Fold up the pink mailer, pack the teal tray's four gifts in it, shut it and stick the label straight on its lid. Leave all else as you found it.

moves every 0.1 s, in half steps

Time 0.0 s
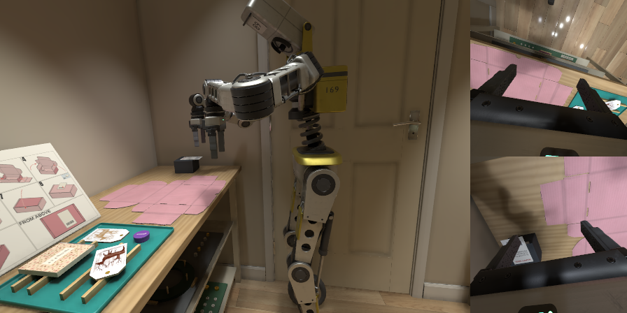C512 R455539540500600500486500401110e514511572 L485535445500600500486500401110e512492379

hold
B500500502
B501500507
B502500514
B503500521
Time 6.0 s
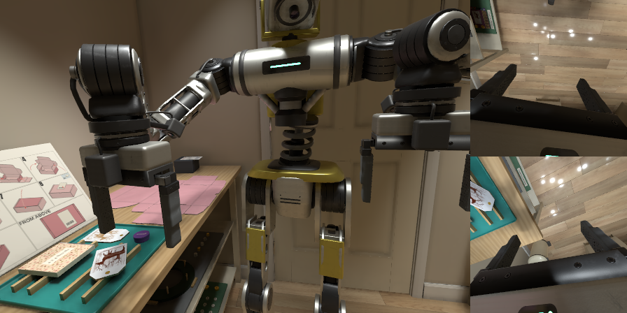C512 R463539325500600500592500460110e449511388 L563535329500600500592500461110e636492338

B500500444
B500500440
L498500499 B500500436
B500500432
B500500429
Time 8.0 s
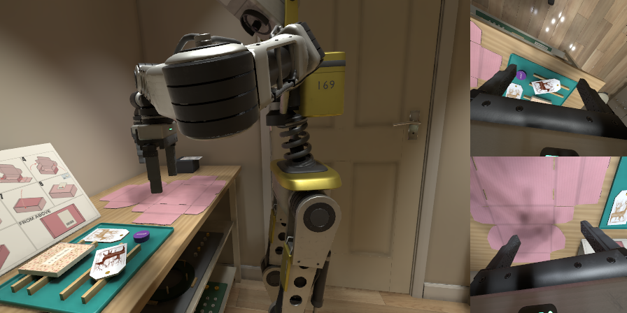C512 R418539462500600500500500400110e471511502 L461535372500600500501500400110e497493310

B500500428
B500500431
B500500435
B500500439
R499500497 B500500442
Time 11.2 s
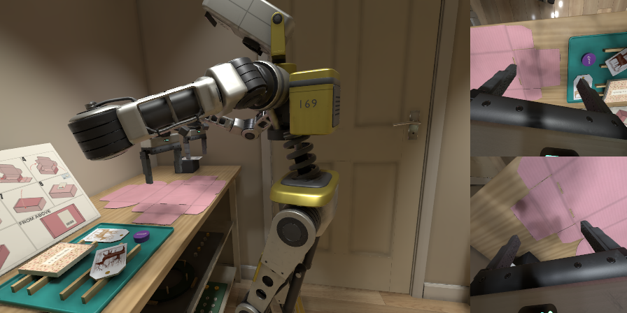C512 R453550521500600500449500414110e519523529 L445547422501600500450500414110e444504351

L517504512506494494500
L527504520508492488500e497498501
L537504527510490484500e495496502
L546502533513486481500e497496503
L557500537513482475500e496498505
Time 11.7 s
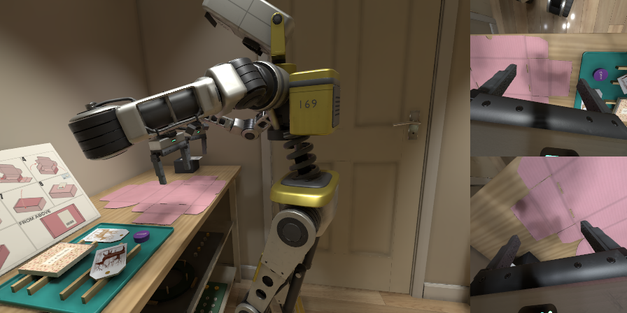C512 R453550521500600500449500414110e519523529 L453547429512599509459514410110e443504352

L565496539513478468500e497502503
L572490544513474462500e497502503
L582484545512470458500e497502508
L588476547510466453500e497500509
L590468546504462444500e497502509
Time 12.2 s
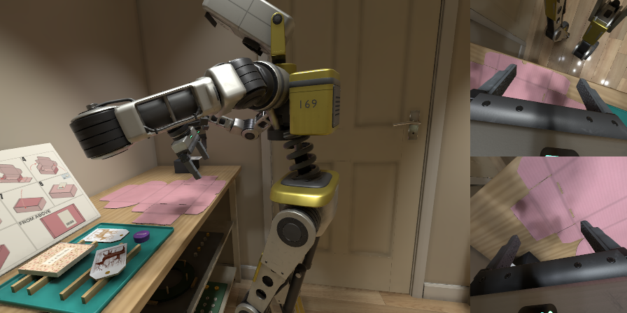C512 R453550521500600500449500414110e519523529 L474544441542587527493533406110e442504354

L590458546500460439500e496500507
L588446547494456432500e494498511
L583438547485454425500e494500513
L575432547479452421500e494500511
L562428547472450416500e495498509
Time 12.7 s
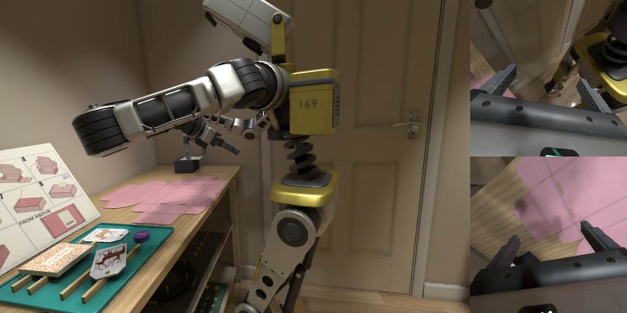C512 R453550521500600500449500414110e519523529 L496531452571555544545514412110e440504358

L547428548463448411500e494498511
L529432550456448407500e495500509
L512440551448450404500e495500513
L497456552443450402500e495500513
L482476553437448400500e495500513
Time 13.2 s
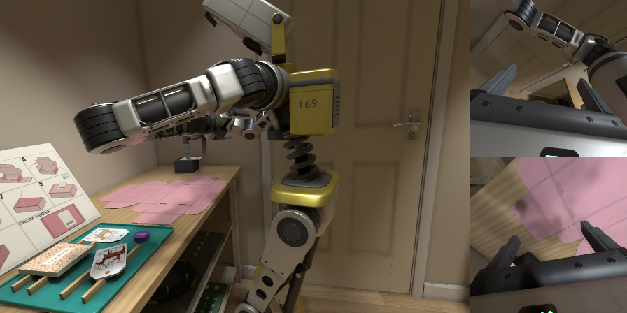C512 R453550521500600500449500414110e519523529 L505513466572513568557433453110e439503362

L469496548433448399500e495498513
L457510546433448399500
L446516547437446400500
L441520541440446403500
L443528531446448405500e493498521
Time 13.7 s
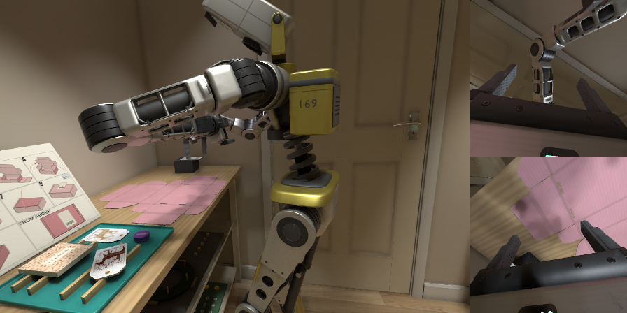C512 R453550521500600500449500414110e519523529 L492514480534511593464410524110e437503367

L444536521449448409500e493494521
L450546510449446413500e493496521
L458554498450444417500e494498523
L465560486453444422500e495496521
L470562475454442429500e495496521
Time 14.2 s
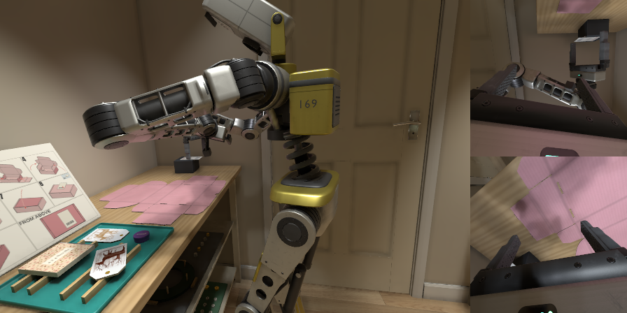C512 R453550521500600500449500414110e519523529 L479528482505541591403481513110e435502372

L478562465454442436500e495496521
L483560456456442443500e495494520
L488558449458442450500e497496520
L492552444459442459500e497498522
L495544439461444466500e497496522
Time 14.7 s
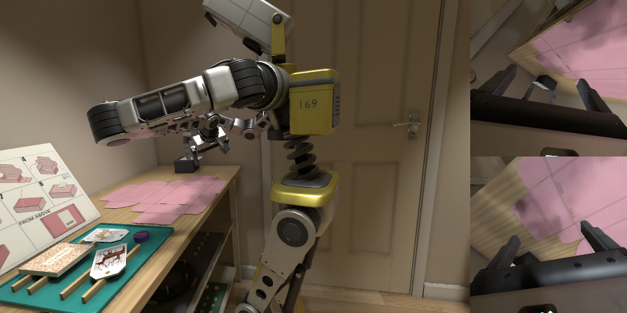C512 R453550521500600500449500414110e519523529 L475543471491573568411525462110e434502378

L498536438463448473500e495494520
L498530438465450478500e497496516
L500524439470454483500e500496517
L499518441472458488500e498494512
L498512444473462493500e497494514
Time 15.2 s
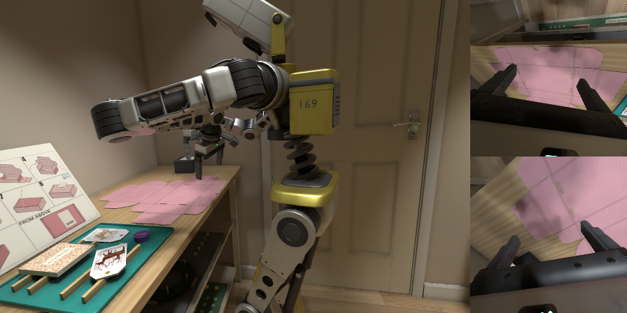C512 R453550521500600500449500414110e519523529 L475552452484593532450520416110e434500382

L498508451476468496500
L500504458480472497500
L500502462481476500500
L498500468485480501500
L498498476489486501500
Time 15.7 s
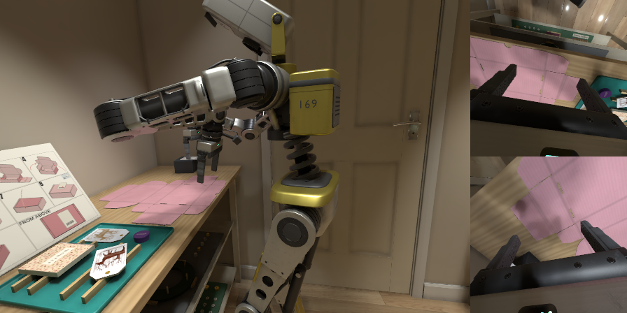C512 R453550521500600500449500414110e519523529 L474553440480598509474504404110e434500384

L500498483493490502500
L499500489496494501500
hold
hold
hold
R498500499
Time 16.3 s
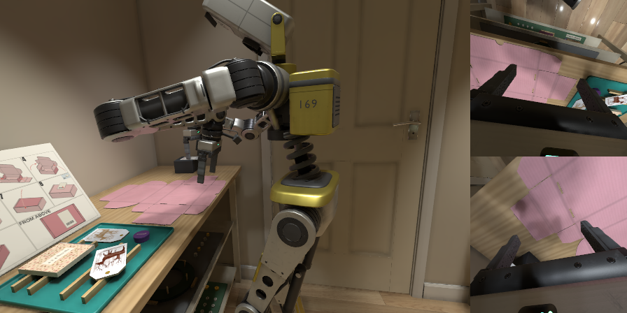C512 R453550521500600500449500414110e519523529 L474553438480598505479500402110e434500385

R494496492499496502500
R486492478499492504500e493490502
R476488464500488506500e487480502
R471484454499482508500e481476500
R468482440497478509500e477472499
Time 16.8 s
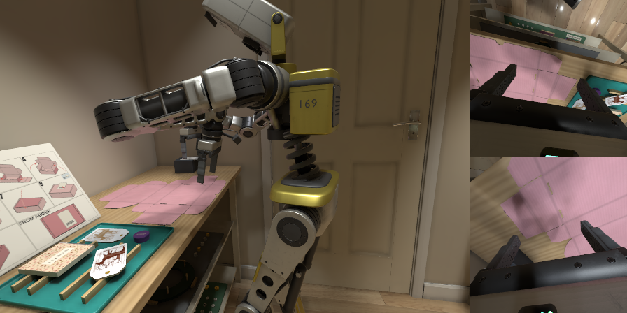C512 R448548514496600499458498409110e516519529 L474552438480598505479500402110e434500385

R467482430497476509500e475464500
R470482422497472508500e473458499
R476486416496472507500e471454499
R484490412496472505500e472448497 Le499492504
R491494415497472503500e472442495
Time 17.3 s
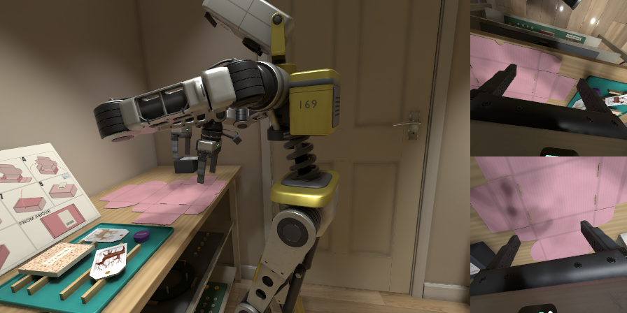C512 R441544494490599495480493402110e508507528 L474553438480598505479500402110e434500385

R500500420496474501500e476438496
R509508429497480497500e475436492
R515514444498484493500e480434491
R519516458501488492500e484432490
R521520476501494492500e485432488
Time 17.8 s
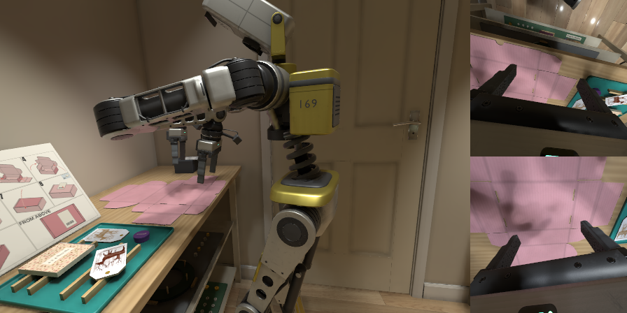C512 R443546474495600492501492400110e501489525 L474553438480598505479500402110e433499385

R520522490501500492500e491436489
R518520504503506492500e494440487
R516518516504510493500e495436484
R512516527506512494500e499442485
R505510534505514498500e501448485
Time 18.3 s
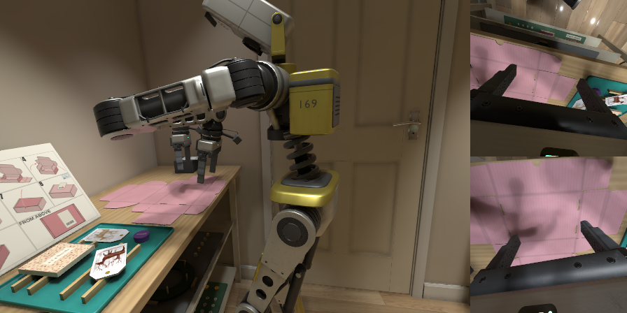C512 R448551475501600495496495400110e500472521 L474552438480598505479500402110e433499385

R503506535504516499500e503454486
R500502536504516499500e504460489
R499500534504514499500e505468491
R497500527504510501500e503476491
R497500520504508501500e503482492
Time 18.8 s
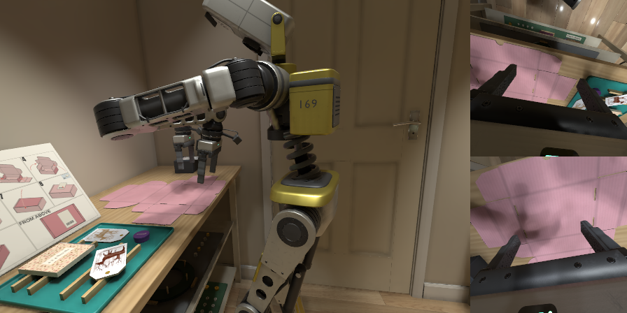C512 R448553485500600499481499402110e501462518 L474553438480598505479500402110e433499385

R498498512e503488497
R501498504500502500500e501496498
hold
R500500500
hold
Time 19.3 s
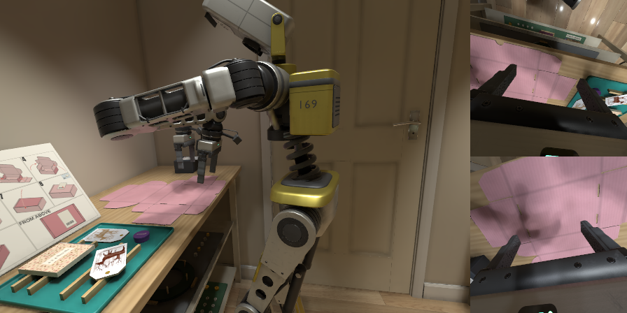C512 R448552487500600500479500402110e501460518 L474553438480598505479500402110e433499385

R498504499500500500460
R488536492500500500460e487540502
R475574481500500500460e473584497
R470594477500500500480e470592481
R470592477e476588473
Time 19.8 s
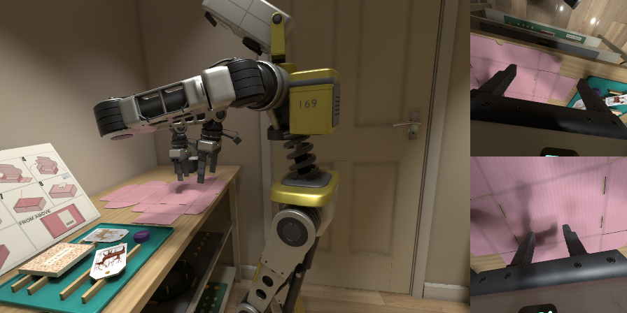C512 R442569483501600500479500402050e496474516 L474553438480598505479500402110e433499385

R477578481e483582475 Le500500500
R485566488
R491552495
R496538499
R500522500
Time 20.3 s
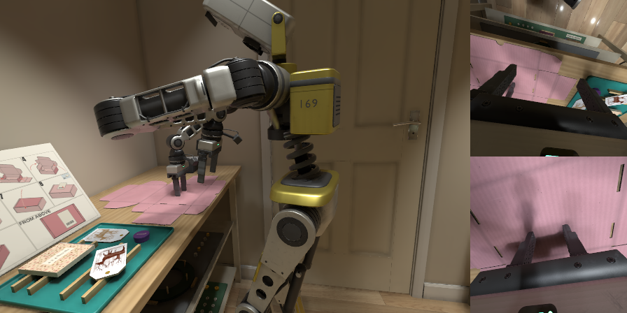C512 R439581481500600500479500402050e494490511 L475552437480598505479500402110e433499385

R503520499
R520520496
R541520491e511504525
R560520487e513506530
R561520487e509502522
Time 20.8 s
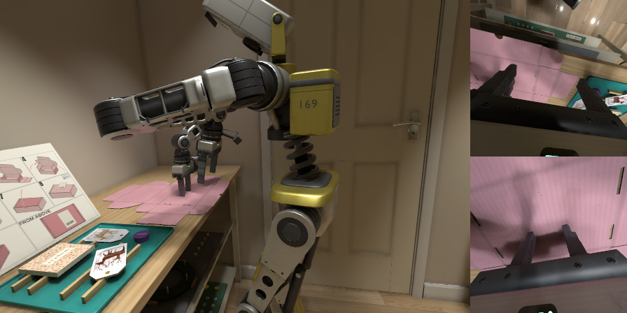C512 R446581479498600501479500402050e495488515 L475553437480598505479500402110e433499385

R541518491
R520516496
R511516499
hold
hold
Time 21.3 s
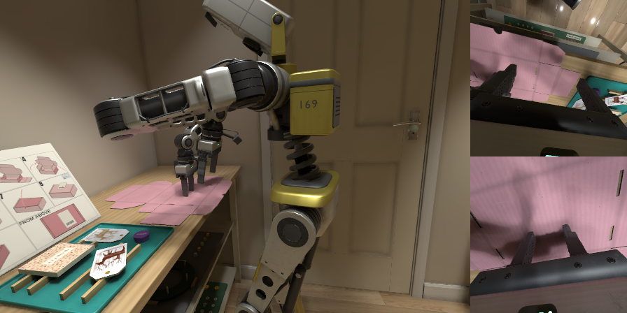C512 R448581479499600500479500402050e496487516 L475553437480598505479500402110e433499385

R511492518 L516530514501500509460
R514472541 L533560528503500516460
R506472574 L540570533504500518460
R508492589e532488549 L540568531504500518480
R506512570 L540568531504500518500
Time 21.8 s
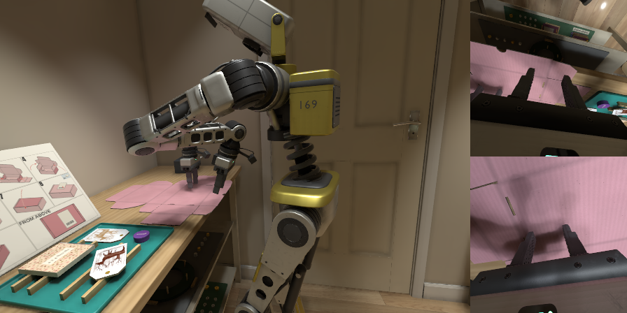C512 R450578493500600500479500402050e502484526 L482567444467594507479500402050e439512402

R502524539 L535564529503500516500
R501532515 L520558522502500511500e533532539
R501532504 L503554516504500508500e521516520
R500526500 L487550513
L474542508500500500500
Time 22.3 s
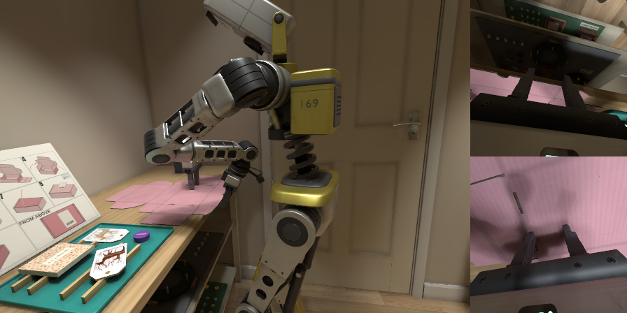C512 R451581498500600500479500402050e503487527 L486583450457590510479500402050e447520411

L475514506
L482484504
L486466504
L481460506
L476456509
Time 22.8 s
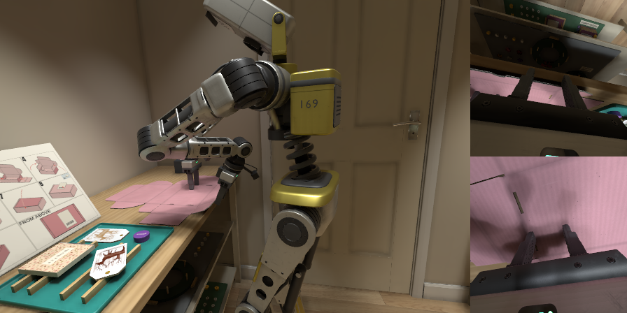C512 R450581498500600500478500402050e503487527 L482580450458590509479500402050e444518409

L466452512e479462495
L455454514
L448462516
L442474516500498494500
L438486515498498487500
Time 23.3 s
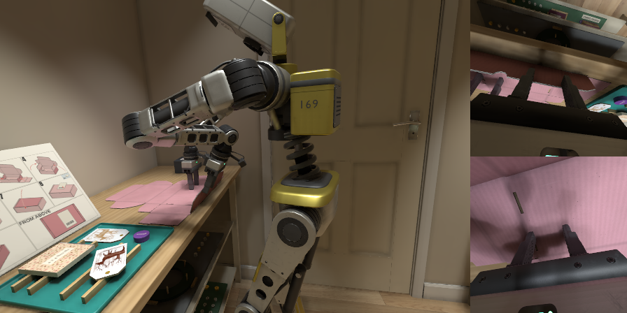C512 R450581498499600500478500403050e503487527 L472569453460591509478500402050e438508403

L433500515497498484500
L432516515495498484500e486478455
L439528513495500484500e492486468
L450536510496500486500
L468534506497498490500
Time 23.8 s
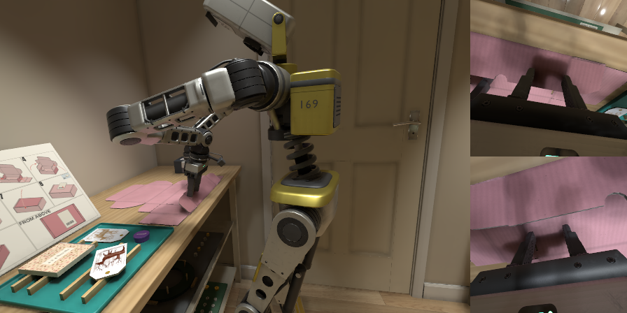C512 R450581498499600500478500403050e503487527 L457574456476597506478500402050e435504393

L484522499
L503500473499498497500
L524478443
L539480416499498502500
L544494409501500504500e502500444
